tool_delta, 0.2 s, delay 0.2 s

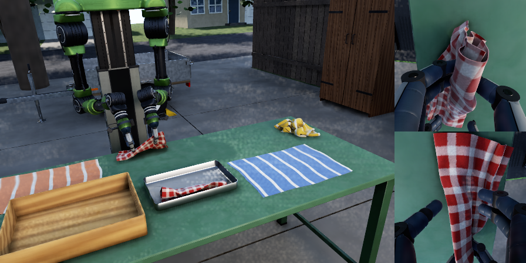R -354 614 1319, 14 99 8, -35 -2 94, 49, tips 0 -34 146, 12 33 147, -12 32 147. L -245 614 1364, -1 100 2, 38 2 -92, 0, tips 0 7 143, 12 -8 144, -12 -11 146. Base. Camera 673, -2 39 92, 100 5 0

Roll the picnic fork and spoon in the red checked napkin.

R497500511500498500502t500499500i500501500m500501500 L500500498500500500501t500498499i500502500m500503499 B500500500
